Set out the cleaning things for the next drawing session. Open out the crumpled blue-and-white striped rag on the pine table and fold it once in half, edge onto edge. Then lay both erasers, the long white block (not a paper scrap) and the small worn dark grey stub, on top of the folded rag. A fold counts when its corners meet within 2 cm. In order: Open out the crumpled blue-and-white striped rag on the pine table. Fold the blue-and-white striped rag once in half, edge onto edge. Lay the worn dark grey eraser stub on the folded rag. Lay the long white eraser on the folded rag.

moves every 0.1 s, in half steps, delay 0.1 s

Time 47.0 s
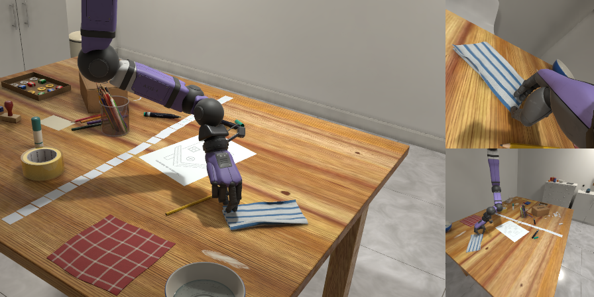C528 R514679511502600496539496408021t515530622i524565623m506565622r492532578l481532570e431600541

R500506500
Rt501503500m500499500
Rt501507498i500497499m500497499r500499497l501500498
R500504498t502511497i499495499m500495498r500499496l502499496
R501504496r500499496
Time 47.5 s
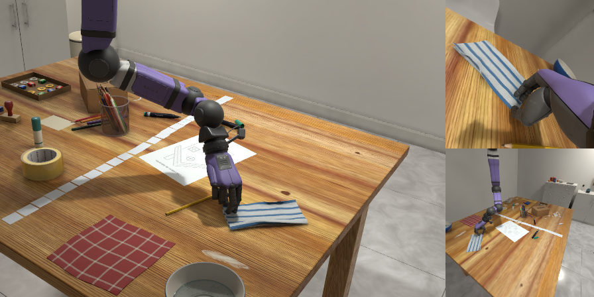C528 R515680511502600496539496408015t515534620i524563622m506563622r492531577l482532569e431600541

R501502496r500499496l502500496
R501500496t500503499i500498500m500498500r500499496l502500496
R501500494r500499496l501500496
R503500493t500502500i500498500m500498500r500499496l501499496
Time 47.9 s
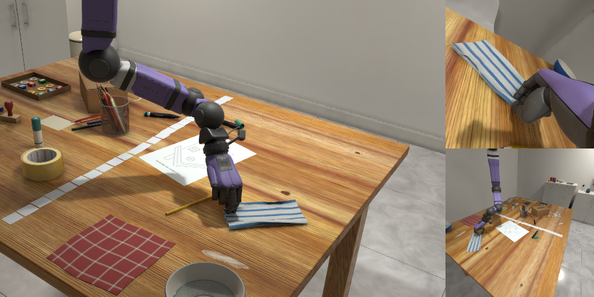C528 R515680511502600496539496408004t516541618i523560622m506560620r492530573l483531564e431600541

R503500495t500502500r500499496l500499496
R503500495t500502500i500498500m500498500r500499496
R501500496t500503499r500499496l500500498
R501500496i500498499m500498500r500500496l501501498
